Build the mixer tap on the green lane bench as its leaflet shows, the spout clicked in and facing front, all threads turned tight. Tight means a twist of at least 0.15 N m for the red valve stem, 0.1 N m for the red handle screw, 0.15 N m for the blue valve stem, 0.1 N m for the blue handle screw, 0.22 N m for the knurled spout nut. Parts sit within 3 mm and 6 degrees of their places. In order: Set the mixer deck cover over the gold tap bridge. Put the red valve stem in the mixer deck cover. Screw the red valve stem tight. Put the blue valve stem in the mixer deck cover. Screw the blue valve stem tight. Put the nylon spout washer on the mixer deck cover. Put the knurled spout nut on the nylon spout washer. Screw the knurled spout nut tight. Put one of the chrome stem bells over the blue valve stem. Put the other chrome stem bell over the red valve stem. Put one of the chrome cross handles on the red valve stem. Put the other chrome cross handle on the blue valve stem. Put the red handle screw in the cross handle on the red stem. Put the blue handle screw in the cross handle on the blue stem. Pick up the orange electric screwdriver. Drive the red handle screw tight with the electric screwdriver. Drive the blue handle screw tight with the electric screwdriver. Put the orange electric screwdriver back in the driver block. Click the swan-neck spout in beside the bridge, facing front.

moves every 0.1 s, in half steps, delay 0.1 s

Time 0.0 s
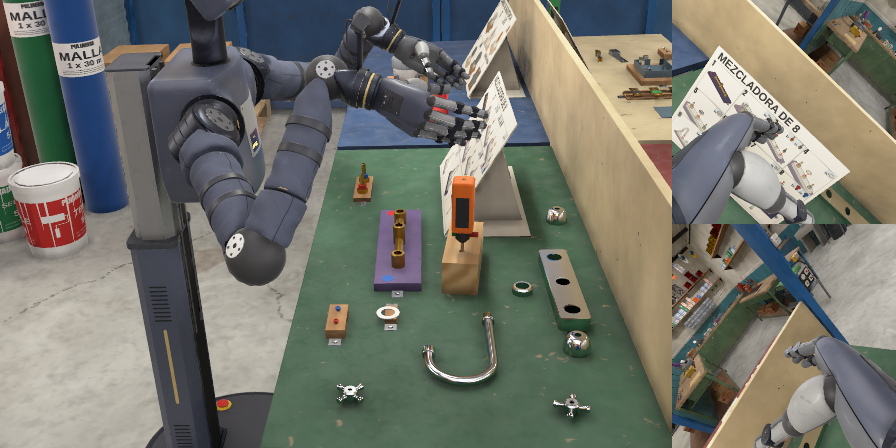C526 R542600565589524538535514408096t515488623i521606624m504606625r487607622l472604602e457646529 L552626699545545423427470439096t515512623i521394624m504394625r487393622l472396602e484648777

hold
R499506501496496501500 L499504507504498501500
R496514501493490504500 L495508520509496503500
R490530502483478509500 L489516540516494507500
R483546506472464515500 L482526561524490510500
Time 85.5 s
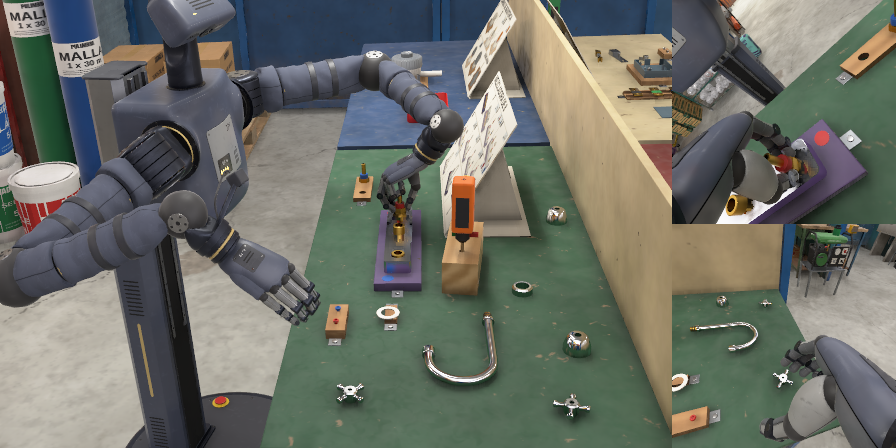C526 R470666531532586539577500437070t515504625i521589625m504589625r487589621l473590609e360653533 L523693672500600499598499478015t516467624i524439625m507436625r490456555l478458551e512630731

hold
hold
L496498499500514500500
L496498499500528500500e504492482
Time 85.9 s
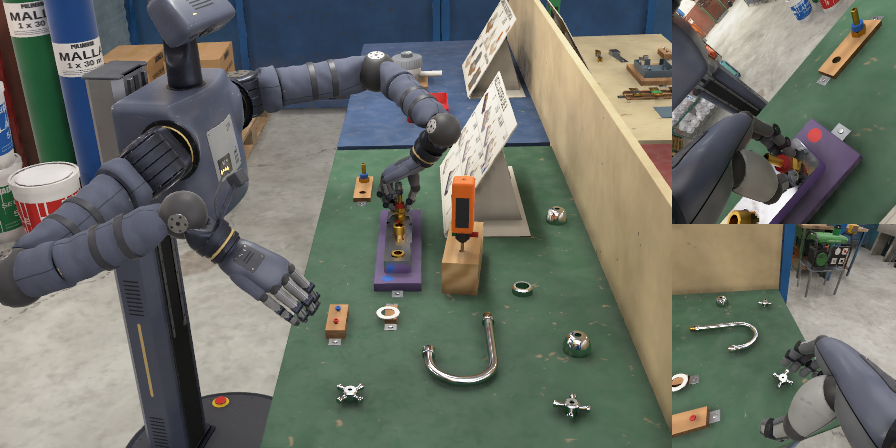C526 R470666531532586539577500437070t515504625i521589625m504589625r487589621l473590609e360653533 L523693672500600499592500462015t515467624i524439624m507435625r490456555l478458551e513630728

L497498497503534500500
L496498499503532500500
L496498499500520500500
hold
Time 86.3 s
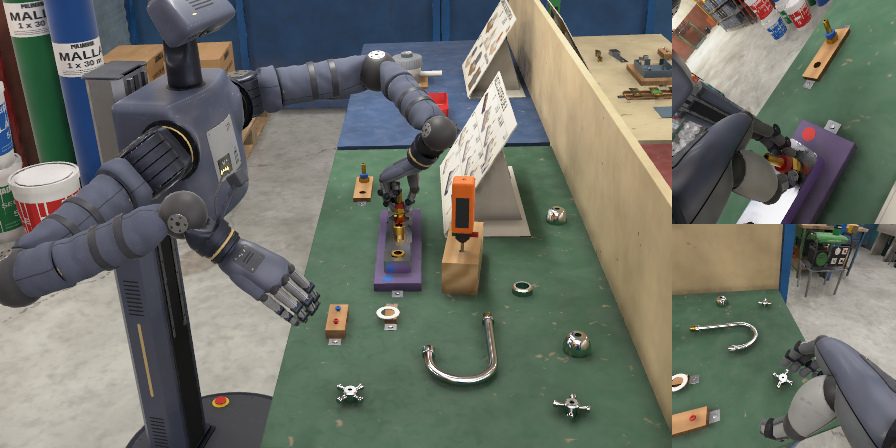C526 R470666531532586539577500437070t515504625i521589625m504589625r487589621l473590609e360653533 L523693672500600500582500443015t515467624i524439624m507435625r490456555l478458551e514629725

hold
hold
L496498499501514499500e500484492
L496498499501528499500e501472479
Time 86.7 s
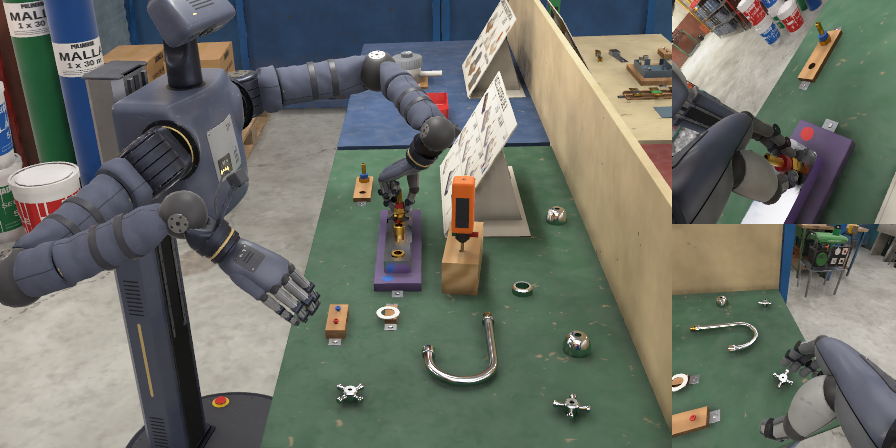C526 R470666531532586539577500437070t515504625i521589625m504589625r487589621l473590609e360653533 L523693672500600499580500440015t515467624i524439624m507435625r490456555l478458551e514629724

L496498499503534500500
L496498499501532501500
L496498499500520500500
hold
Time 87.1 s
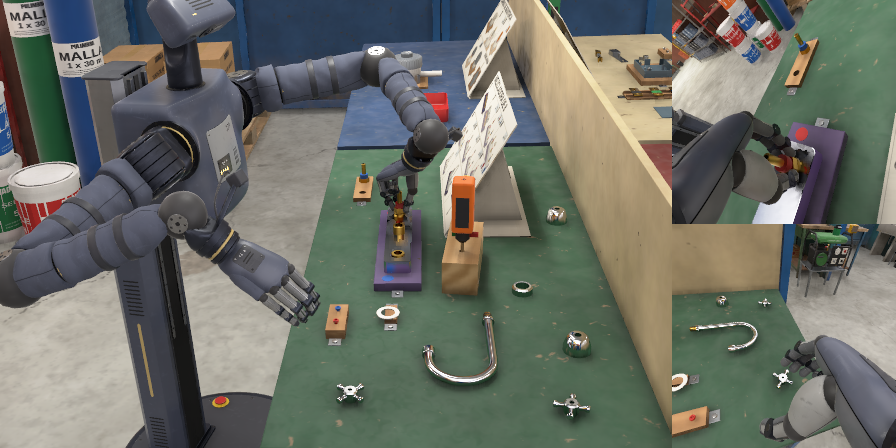C526 R470666531532586539577500437070t515504625i521589625m504589625r487589621l473590609e360653533 L523693672500600500566500425015t516467624i524439625m506436624r490456555l478458551e514625721

hold
hold
L497498500501516499500
L497498500501528499500e500488489
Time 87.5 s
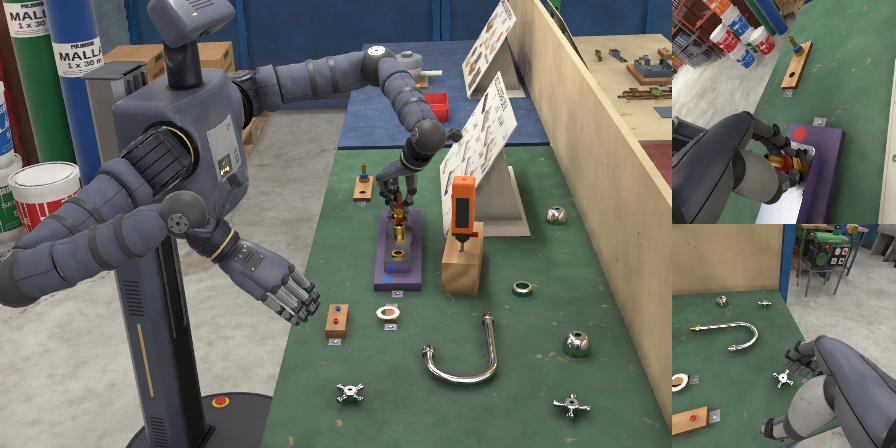C526 R470666531532586539577500437070t515504625i521589625m504589625r487589621l473590609e360653533 L523693672500600499563499422015t516467624i524439625m506436624r490456555l478458551e514625721

L497498500501534499500e498474484
L497498500500532500500e498472482
L497498500501520501500
hold
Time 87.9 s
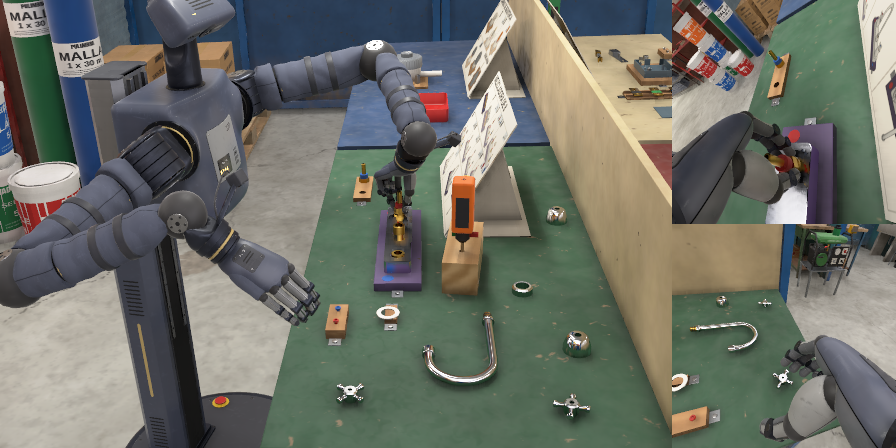C526 R470666531532586539577500437070t515504625i521589625m504589625r487589621l473590609e360653533 L523693671500600499544499410014t518466624i524438625m506436624r490456555l478458551e513621719

hold
Lt495466483
Lt498474489i498512496m499514494
Lt498491497i499504499m500505498
L497498500500500500500t500501500i500499500m500499500
L499498501500498500500t500502500i500498500m501498500
L499500501500496500500t499503500i500497500m500496500
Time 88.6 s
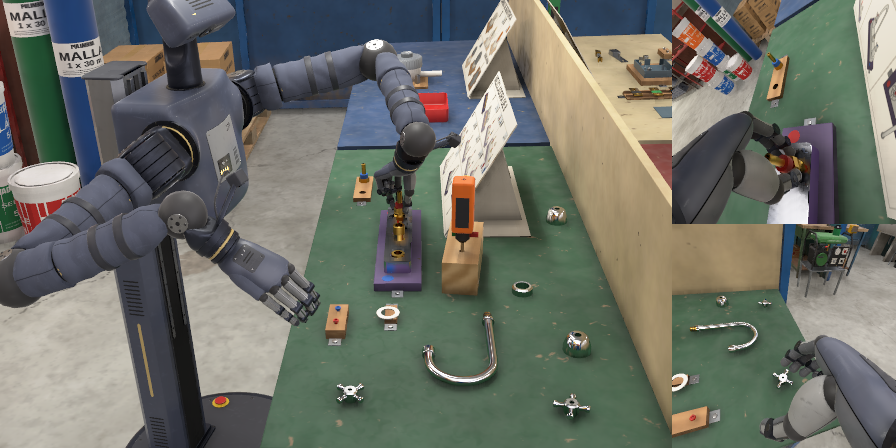C526 R470666531532586539577500437070t515504625i521589625m504589625r487589621l473590609e360653533 L522693671500600500544500410018t520469624i524437625m506435625r490456555l478458551e513621718

Lt499503500i500496500m500496500
L500500500500496500500t497511500i500491500m500491500r500502504l501502503
Lt496511500m500495500l500501503
L500500500500490500500t497507500i499495500r500502507l500501504
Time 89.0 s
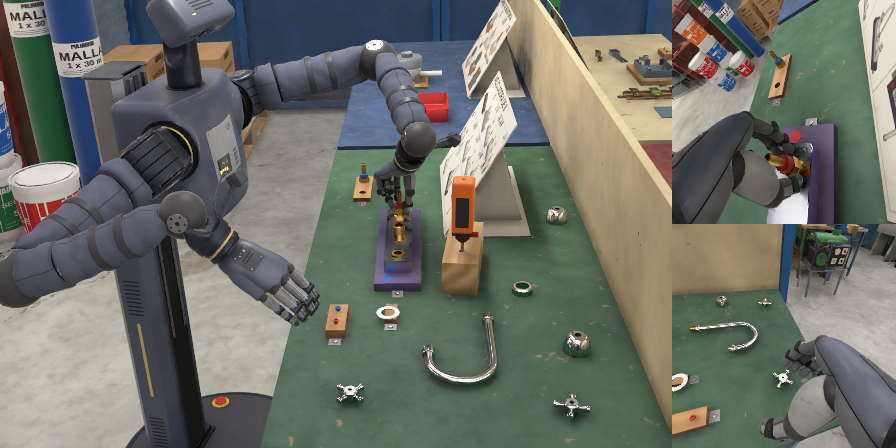C526 R470666531532586539577500437070t515504625i521589625m504589625r487589621l473590609e360653533 L522693671500600500546500411032t518476624i524430625m506428625r490458557l478459553e513621718

L499500501501456499500r500501504l500501502
L500500503500420497500m500500501l500500502e499508521
L501500501499402499500r500500502l501501504
L501498501499398501500e492508548
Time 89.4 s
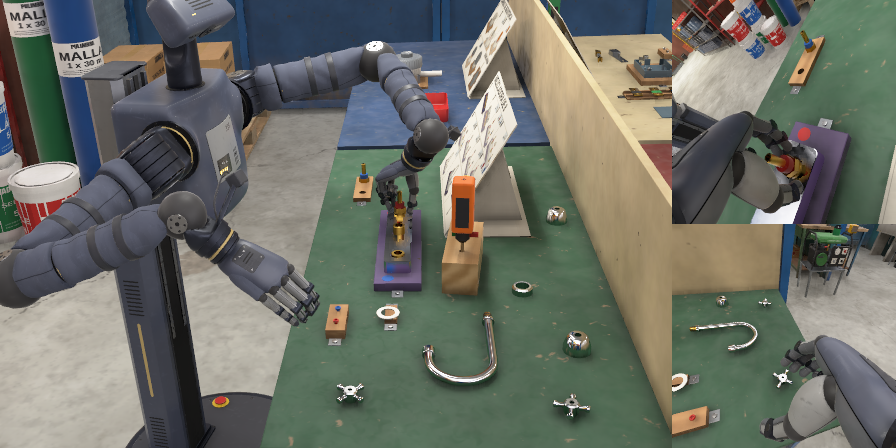C526 R470666531532586539577500437070t515504625i521589625m504589625r487589621l473590609e360653533 L522693671501600500577499437038t516480624i523427625m506427625r490459562l478460556e513622721

L499500501499398501500r500500502
L499500501500406500500r500500502e485504561
L499500501500440500500
hold
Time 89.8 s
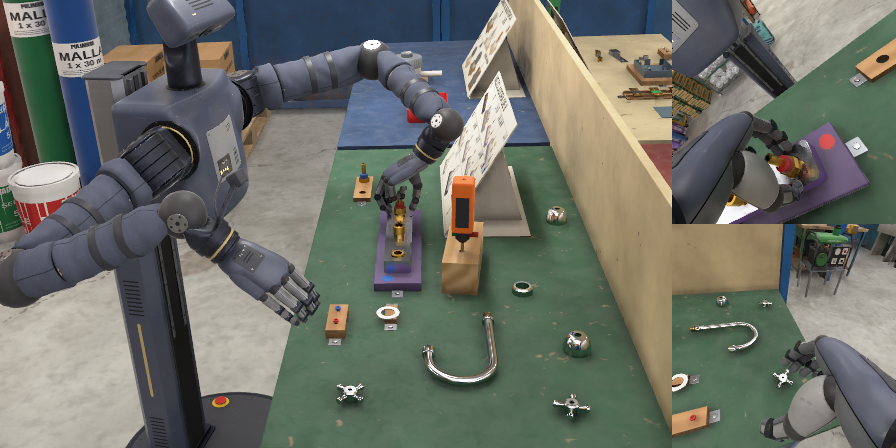C526 R470666531532586539577500437070t515504625i521589625m504589625r487589621l473590609e360653533 L522693672500600501600500502038t516480624i523427625m506427625r490459565l479461559e511624732

hold
hold
L500500500499484501500t499496501i500504501m500504500
L499500501499470501500
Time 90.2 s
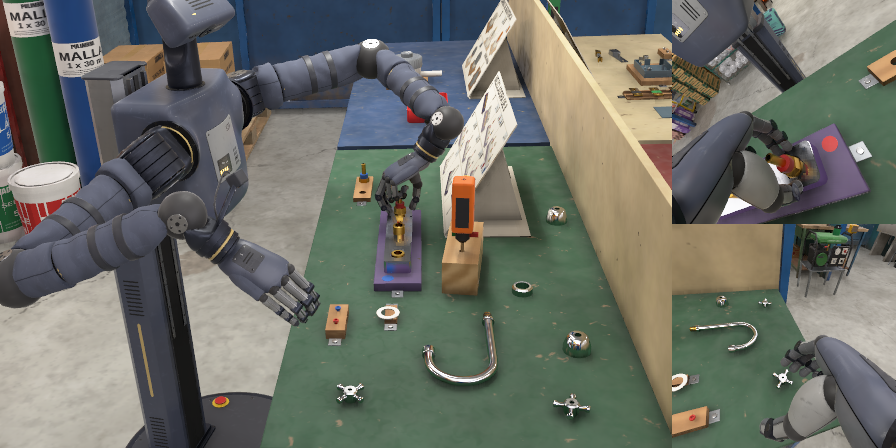C526 R470666531532586539577500437070t515504625i521589625m504589625r487589621l473590609e360653533 L522693672500600500600500507038t516480624i523427625m506427625r490459565l479461559e511624734

L499500501500464500500t500499500i500501500m500501500
L500500500500466500500t501491498i500505499m500505499
L500500500499478499500t500495500i500505500m500504500
Lt500496500i500505500m500505500
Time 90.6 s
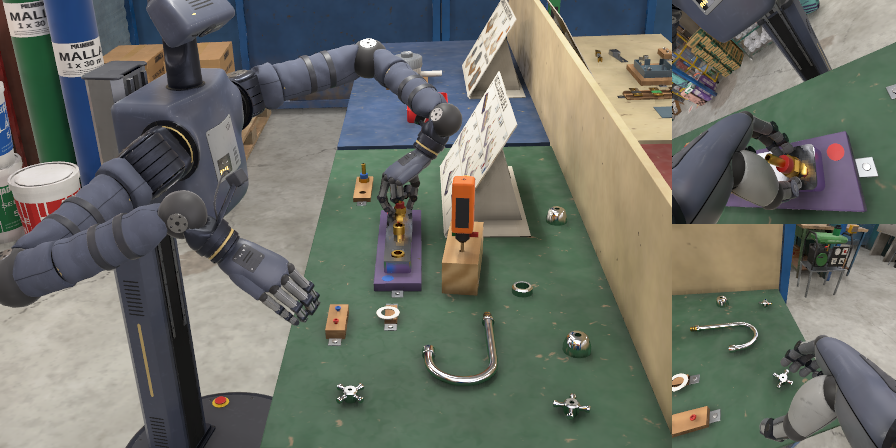C526 R470666531532586539577500437070t515504625i521589625m504589625r487589621l473590609e360653533 L522693672500600500595500532027t516474624i524432625m506432625r490459565l479461559e509625740

L500498500500500500500t499498500i500505500m500504500
L500498500500502500500t500496500i500506500m500505500e500492497
L501500501500502500500t500499500i500501500m500501500
L501500501500506500500t501484495i499508497m500508496r500500499l500500499
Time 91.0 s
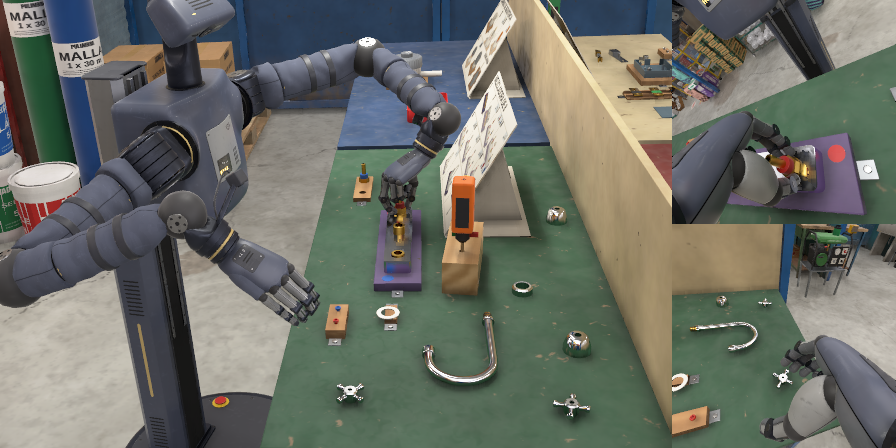C526 R470666531532586539577500437070t515504625i521589625m504589625r487589621l473590609e360653533 L522693672500600500595500532021t515472625i524436626m506436626r490459565l479461559e509624741

L501502501500524500500t503470488i497515494m499514493r500500497l500500497
L501500499500544500500t505462482i497520492m499519491l501500497
L500498497500552500500t504467485i497517493m499517492r500500497e515496456
L500498497500552500500t503466484i497518493m500519491r499500497l501499498
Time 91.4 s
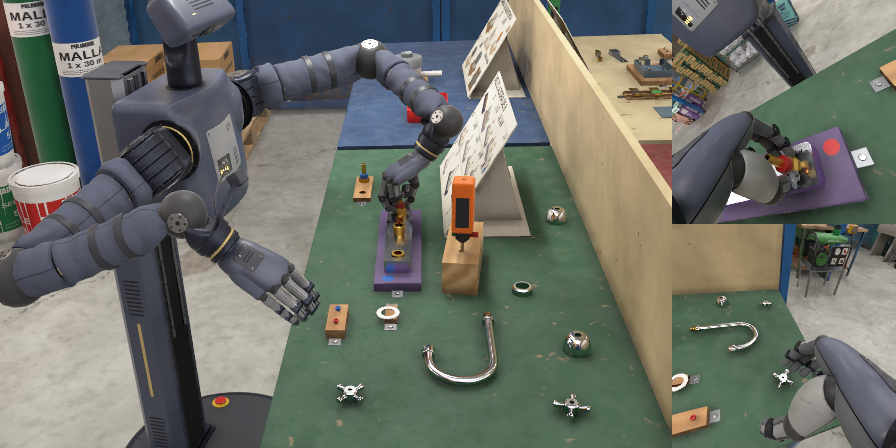C526 R470666531532586539577500437070t515504625i521589625m504589625r487589621l473590609e360653533 L522694672500600500599500511015t518468624i524438625m505437625r491459563l479461557e510625737

L499498499501552499500t500465483i497519492l500500498
L500498500501550499500i497520492r500500497l500500498
L501498501500550500500t496466483l500500498e507492467
L500498500500546500500t494467483r500499497l500499498
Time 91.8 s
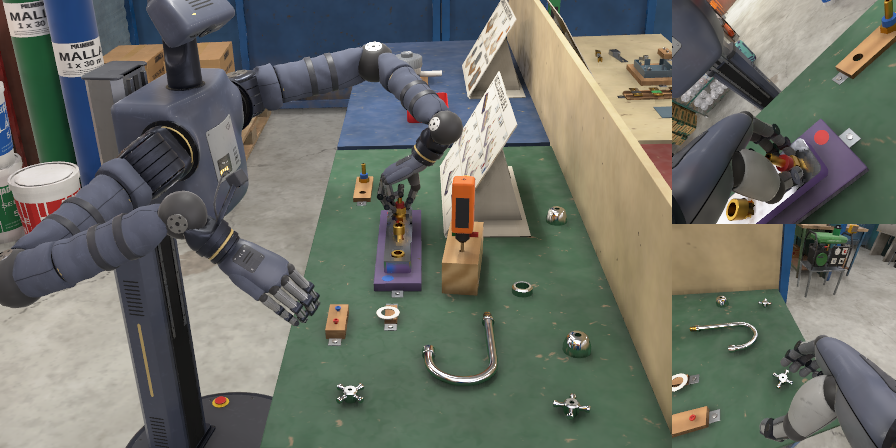C526 R470666531532586539577500437070t515504625i521589625m504589625r487589621l473590609e360653533 L522693671500600500596500474013t523466623i524438625m504440624r490459560l479460554e512624729

L500498500501530499500
Lt490468484l500499498
Lt488468484r500499498
hold
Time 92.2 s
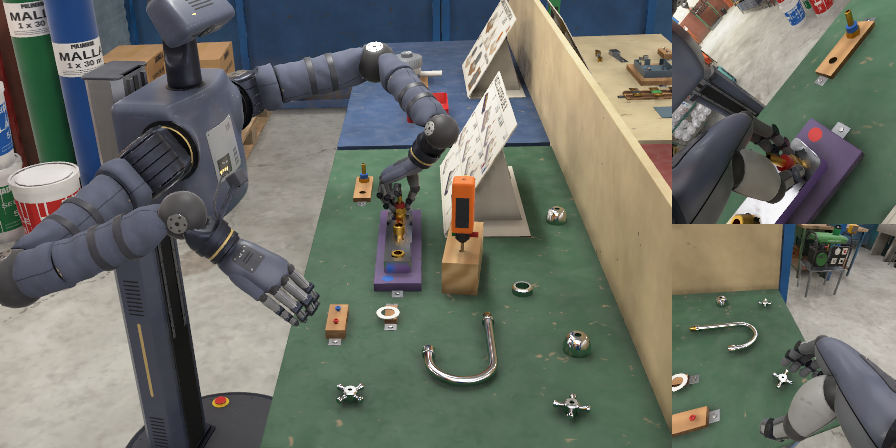C526 R470666531532586539577500437070t515504625i521589625m504589625r487589621l473590609e360653533 L522693671500600500590500457012t525466623i523437625m504441624r490459557l478459552e513624725

Lt494475489i499516494m501511494r500499499
L501498501500500500500t496491497i500506498m501504498r500500501
L501498501500498500500t500501500i500499500m500499500r500501501l500500501
Lt500502500i499498500m500498500
L500500503501498499500t500503500i499497500m500497500
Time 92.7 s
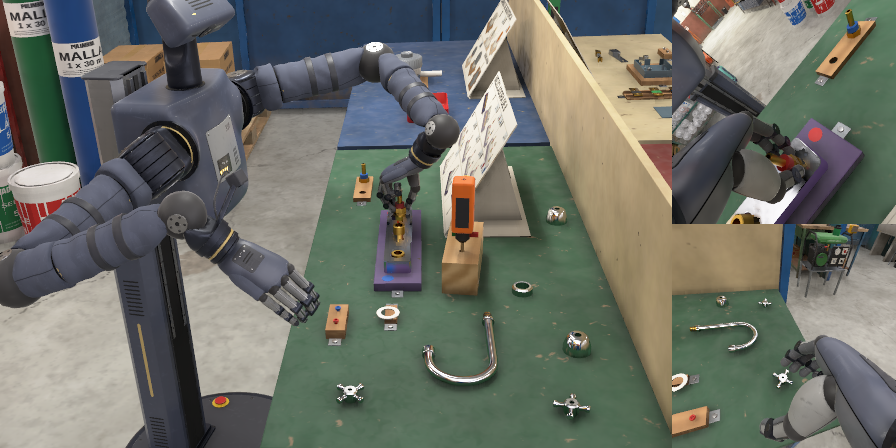C526 R470666531532586539577500437070t515504625i521589625m504589625r487589621l473590609e360653533 L522693671500600500591500458014t526467623i524436625m504440624r490458557l478459551e513624725

L499500501500496500500t499504500i499496500m500496500
L500500500500496500500t495512501i500491500m501489500r500501502l500500502
L500500500500496500500t492510501i501493500m502490501r500501506l501503503
L500500500500490500500t492507501i501496500l501502505
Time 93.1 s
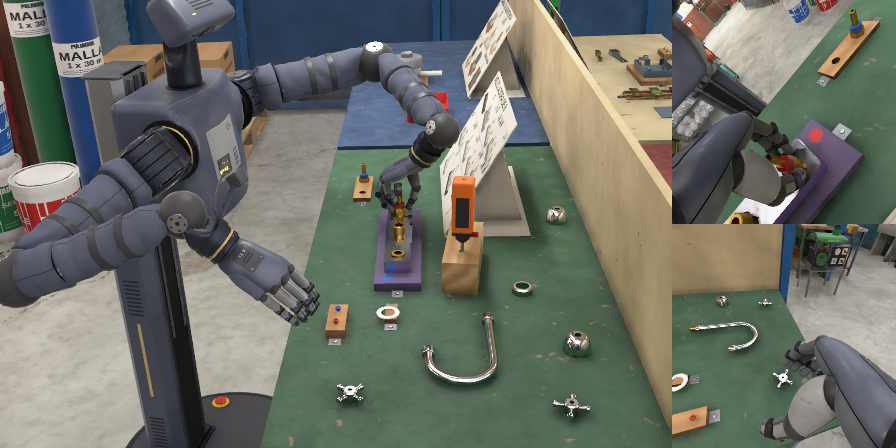C526 R470666531532586539577500437070t515504625i521589625m504589625r487589621l473590609e360653533 L522693672500600500592500460025t524472623i523431625m504434624r490459558l478459552e513624726

L500500500500456500500r500500503e493500527
L499500501500420500500t497501500r500500502l500499503
L500500503500402500500r500500502l500500502e480500570
L500500503500398500500
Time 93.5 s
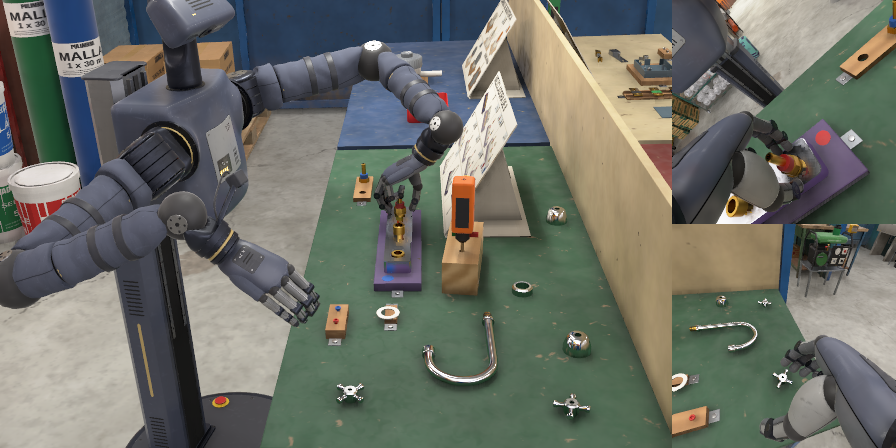C526 R470666531532586539577500437070t515504625i521589625m504589625r487589621l473590609e360654533 L522693671500600500600500491038t516479624i524427625m506427625r490460563l479461557e512624731

L499498501499398499500r500500502l500500502e466498584
L497500500497404500500
L497498500499440501500
L499498501499478501500
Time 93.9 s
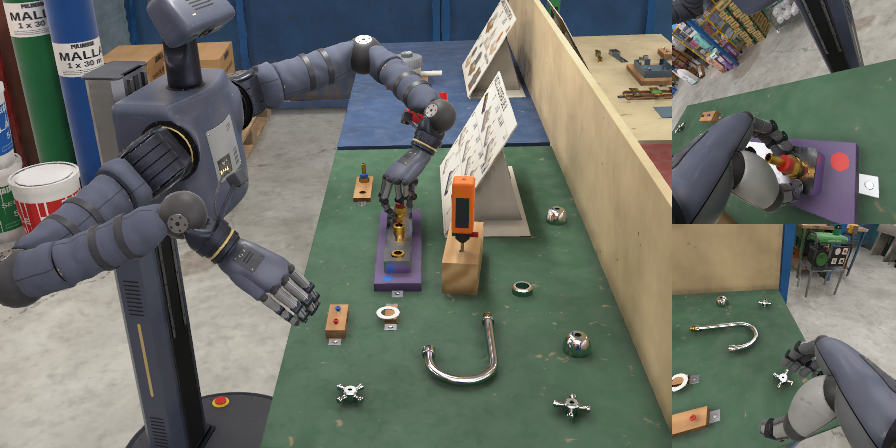C526 R470666531532586539577500437070t515504625i521589625m504589625r487589621l473590609e360654533 L522693672500600501580499560038t516479624i524427625m506427625r490460565l478461560e505624748

hold
hold
L500500500500514500500t499497500i500504500m500504500e506494489
L500500500500526500500t500495500i500502500m500503500l501500499
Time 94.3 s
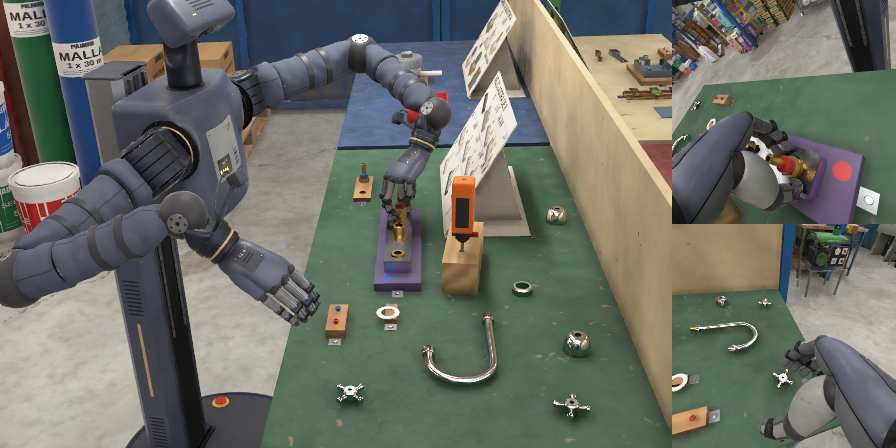C526 R470666531532586539577500437070t515504625i521589625m504589625r487589621l473590609e360654533 L522693672500600500574500567038t516479624i524427625m506427625r490460566l478461560e504624750

L501500499500532500500t501483496i499508498m500508497r500500498l501500498
L500502500500532500500t500497500i500502500m500502500r499500500l501500500
L500500500500532500500t501487497i499508499m500507498r500500499l500500499
L499500499500532500500t502479493i499511497m500510497r500500497l500500497
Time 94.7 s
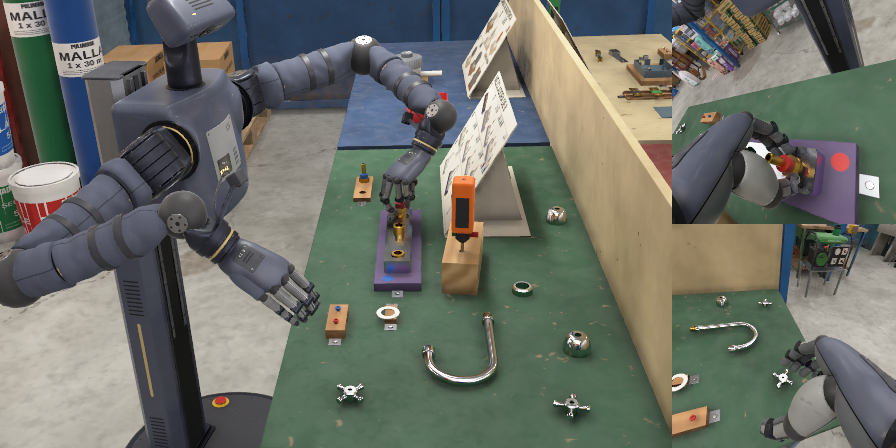C526 R470666531532586539577500437070t515504625i521589625m504589625r487589621l473590609e360653533 L522693672500600500586500550023t516471623i523433624m506433624r490460565l479461559e507624745

L499500499501532499500t499505501i500498501m500498501r500500501l500500501e512496470
L499500499501530499500t499500500i501500500m500500501l500500501
L497500500500518500500t499484495i499508498m500506498r500499500l500500501
L499500501500508500500t503468487i498517495m500516494r500500497l500500497
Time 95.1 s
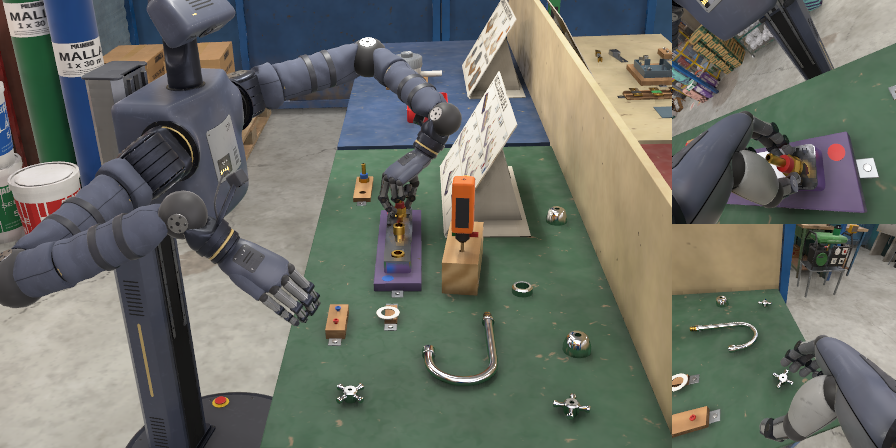C526 R470666531532586539577500437070t515504625i521589625m504589625r487589621l473590609e360654533 L522693672500600500596499529023t516472624i523434625m506434625r490460565l479461559e509624740

Lt503472489i498514496m500512495r500500497l501500497
Lt503475491m500511496r500500497
Lt503472489i498515495m499513495r500500497l501499498
L500500500500506500500t503473489i498514495m499512495l501499498
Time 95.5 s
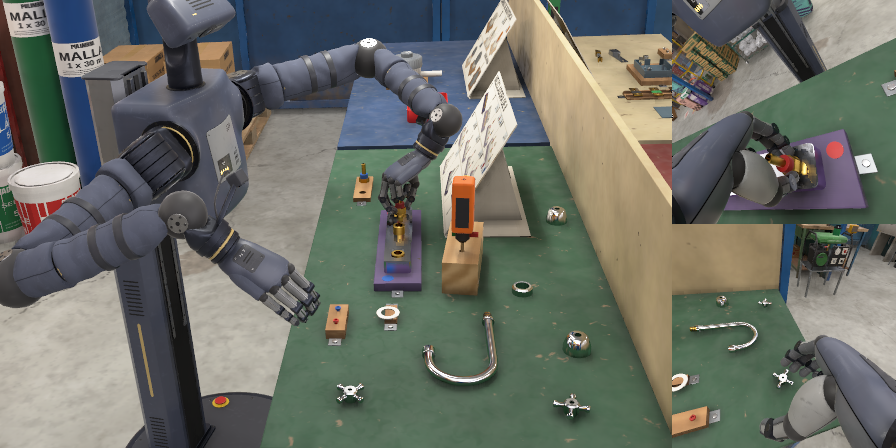C526 R470666531532586539577500437070t515504625i521589625m504589625r487589621l473590609e360654533 L522693672500600500597500526018t516469623i523436625m506436624r490460562l479461556e509624739

L500500500500526500500t502475490i499513496m500510496r500500497l500500498
L500500500500544500500l500500498e511494466
L500500500500546500500t502473489m500511495r500499497l500500498
L499498499500542500500t501470487i497513495m500513494l500499498
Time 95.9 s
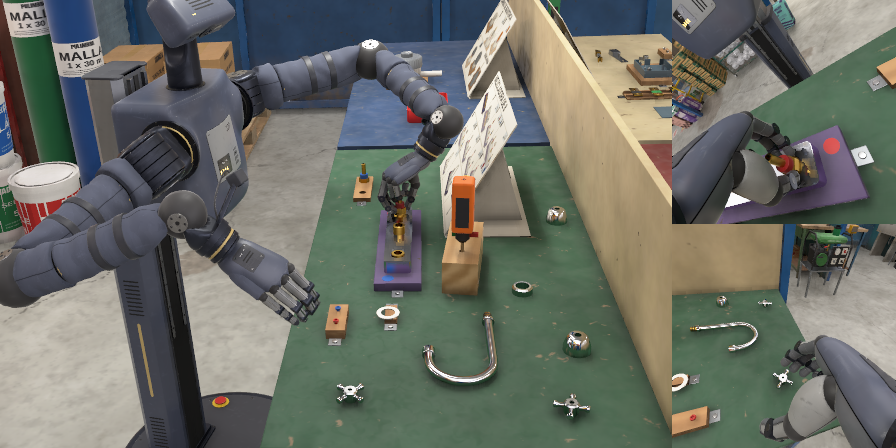C526 R470666531532586539577500437070t515504625i521589625m504589625r487589621l473590609e360653533 L522693672500600500600500509016t517468623i524437625m506437624r490460559l479460554e511624735

L499498499500538500500t501467485i497515494m500515493
L499500499500534500500t500466484i497516494m500515493r499499499l500499499
L497500500500522500500t498467484l500499499
L499500501r500498499
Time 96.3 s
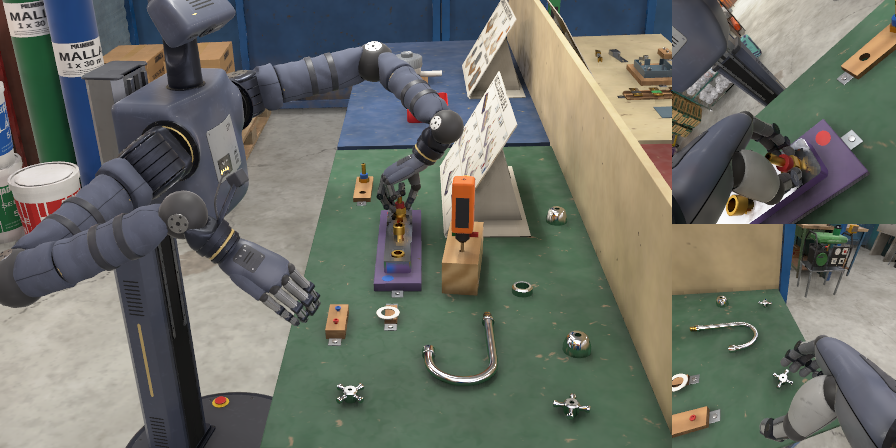C526 R470666531532586539577500437070t515504625i521589625m504589625r487589621l473590609e360653533 L522693671500600500598500480014t521467623i524437625m506438624r490459557l478459552e512624729

hold
Lt495467483
L499500501500504500500
L499500501500514500500t494468483
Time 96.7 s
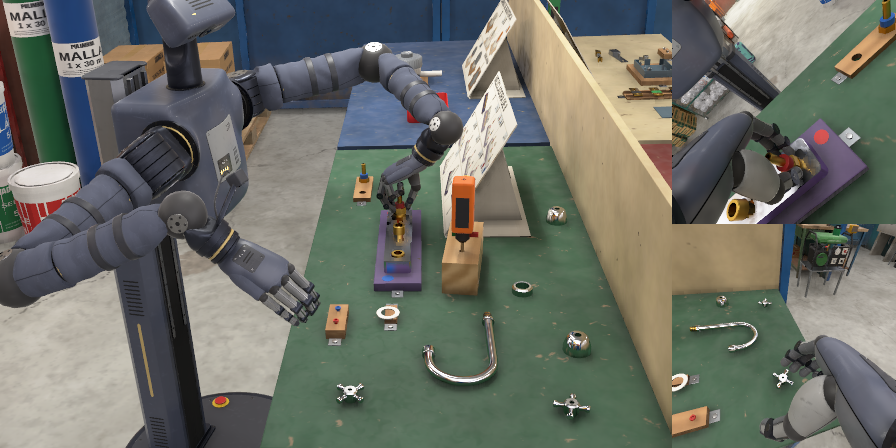C526 R470666531532586539577500437070t515504625i521589625m504589625r487589621l473590609e360653533 L522693671500600500597500477014t522466623i524437625m506438624r490457556l478458551e512625729

L499500501501526499500e503492483
L499500501501534499500t493468484
L499498501500532500500
L499498501500520500500t491468484
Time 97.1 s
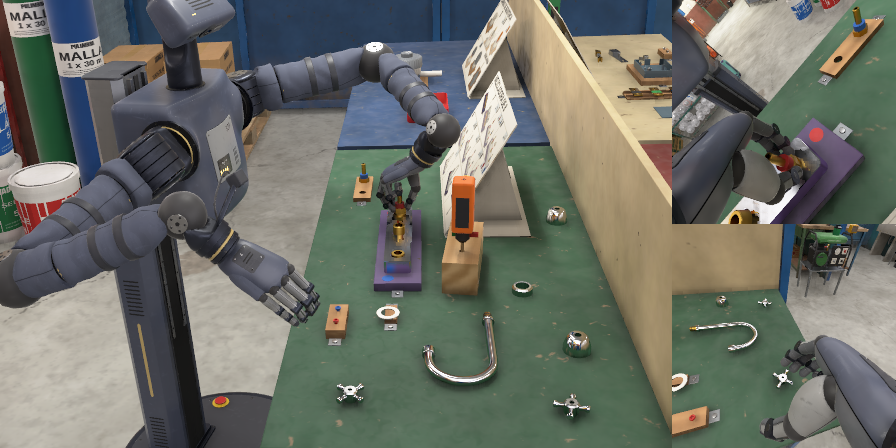C526 R470666531532586539577500437070t515504625i521589625m504589625r487589621l473590609e360653533 L522693671500600500591500459014t523466623i524437625m505438624r490457556l478458551e513624726

hold
L499498501501504499500t490468484
hold
Lt495476490i498513496m500511496
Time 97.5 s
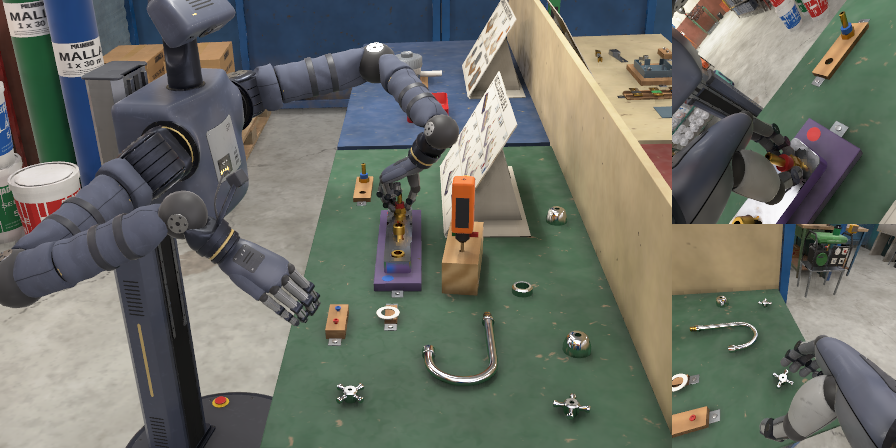C526 R470666531532586539577500437070t515504625i521589625m504589625r487589621l473590609e360653533 L522693671500600500589500454014t523466623i524437625m505438624r490457556l478458551e513624725

Lt496491498i499504499m500504499
Lt500501500i500499500m500499500
Lt500502500i500498500m500497500
Lt500502500i500497500m500496500
Lt499503500i500496500m500496500
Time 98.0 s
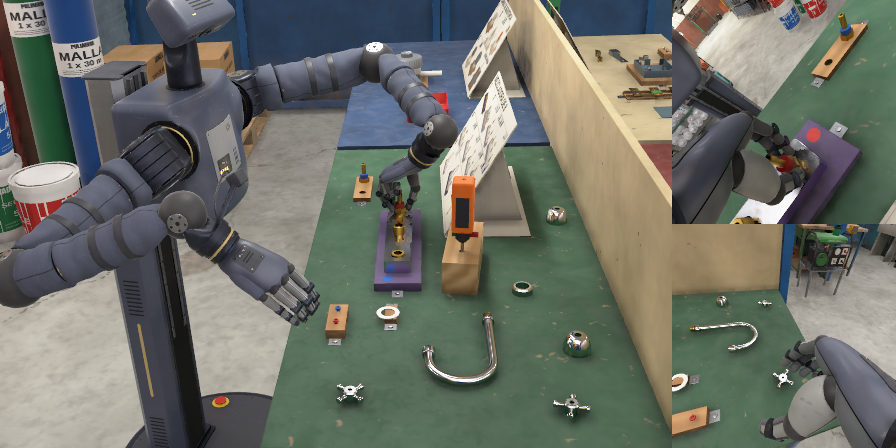C526 R470666531532586539577500437070t515504625i521589625m504589625r487589621l473590609e360653533 L522693672500600500589500454018t523469623i523435625m505436624r490457556l478458551e513624725

Lt495511500i500492500m501492500r500500503l500501504
Lt493511501m501493501r500501504l500501503
Lt494508501m501495501r500502507l501502506
Lt496502501r500501504l500501503
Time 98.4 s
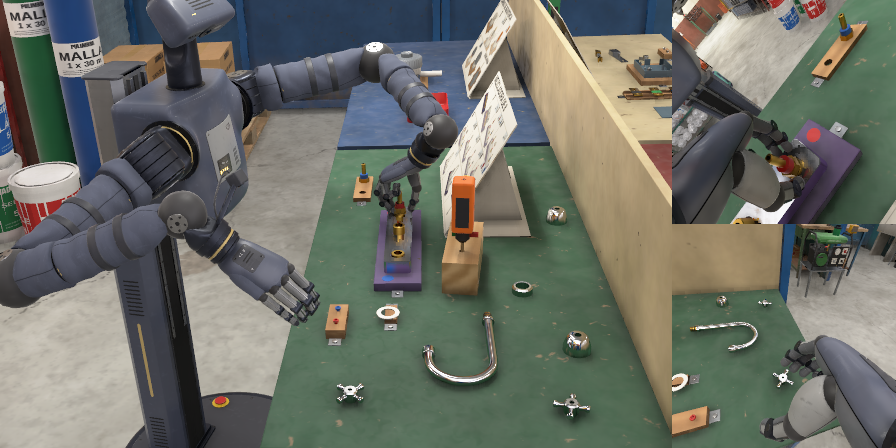C526 R470666531532586539577500437070t515504625i521589625m504589625r487589621l473590609e360653533 L522693672500600500588500453036t518479624i523428625m506428625r490458559l478459554e513624724

Lt498500500r499499503l500500503
L500490500r500500502l500500502
L500478500r500500502l501501502
L499460504500498500500l501501502e494476509
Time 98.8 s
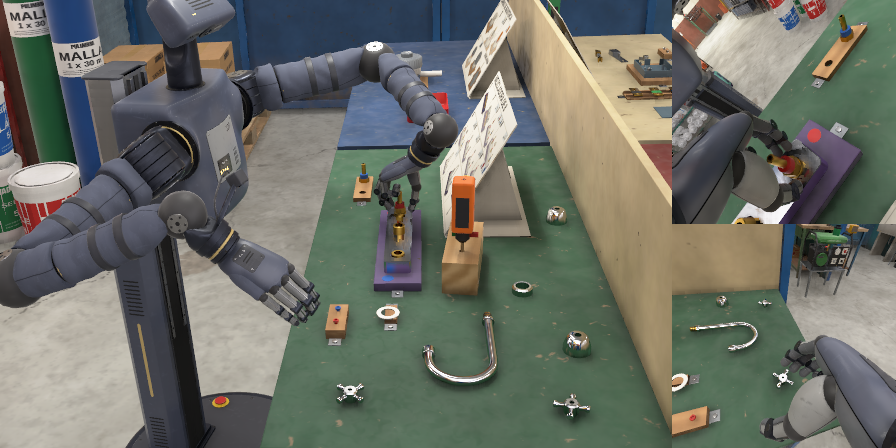C526 R470666531532586539577500437070t515504625i521589625m504589625r487589621l473590609e360653533 L522692672500600500588500453037t515480624i523427625m506427625r490458564l478460558e513623725

L497450511500492500500t500501500i500499500m500498500r500501501e492472517
L495450528500482500500r500501501e485474541
L489460548500468500500r500501501e478482565
L487478568500452500500e469492590
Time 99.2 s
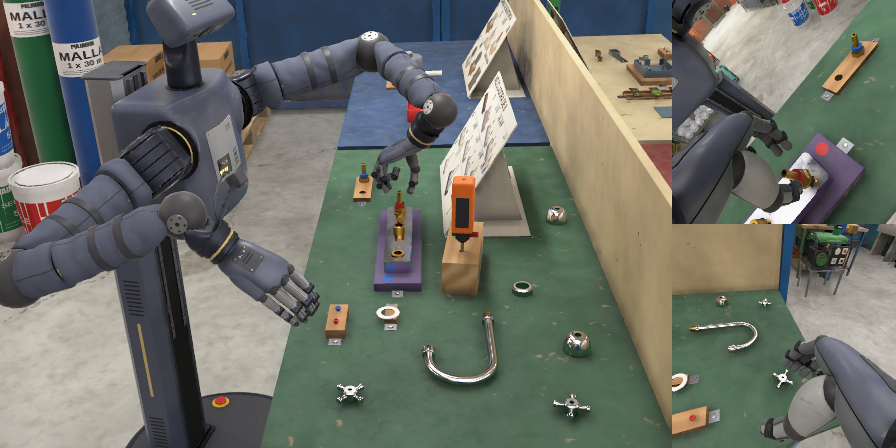C526 R470666531532586539577500437070t515504625i521589625m504589625r487589621l473590609e360653533 L521682676501600500593499462039t515480624i523426625m506426625r490459565l479461559e511618729

L484496582499440501500r500500501e456504608
L481504585499434501500e446512612
L481506582500430500500e436512608
L481508579501430501500
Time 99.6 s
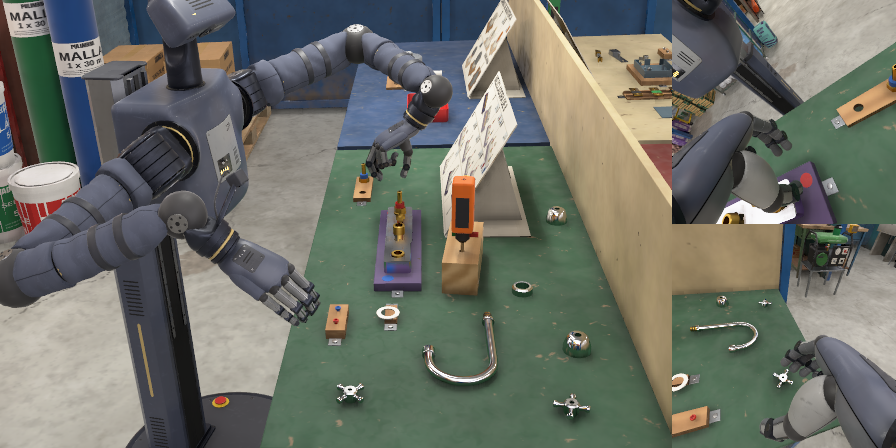C526 R470666531532586539577500437070t515504625i521589625m504589625r487589621l473590609e360653533 L518681693501600500600499506040t515480624i523426625m506425625r490460566l479461560e502618751

L483506578500430500500
L485508578500430500500
L484508579500430500500
L483508578500432500500
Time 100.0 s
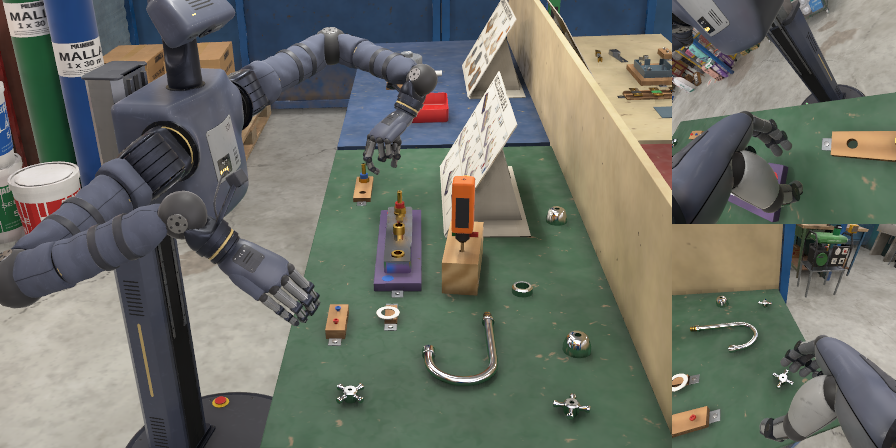C526 R470666531532586539577500437070t515504625i521589625m504589625r487589621l473590609e360654533 L515683710501600500583499556040t515480624i523426625m506425625r490460566l479461560e486624773

L483508578500432500500
L484510579500434500500
L483512581500440500500
L484516577500450500500
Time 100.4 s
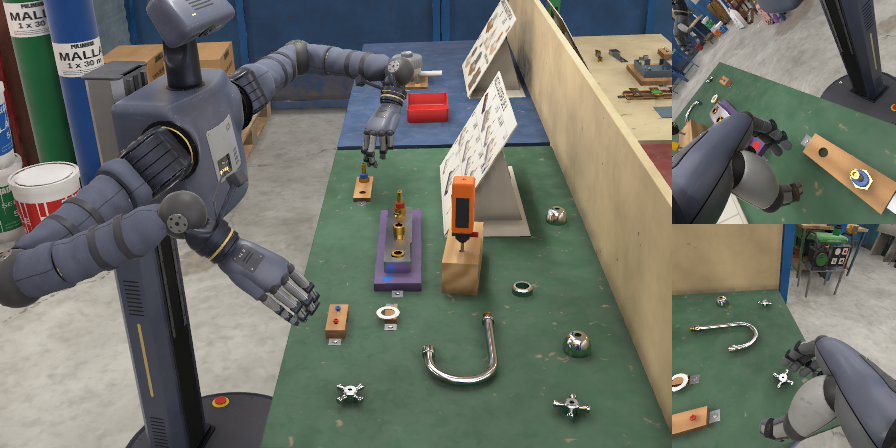C526 R470666531532586539577500437070t515504625i521589625m504589625r487589621l473590609e360654533 L511685727500600500546500589040t515480624i523426625m506425625r490460566l479461560e463634787

L487516565500462500500e428542514
L491514547501474501500
L495508528501484501500
L497504514
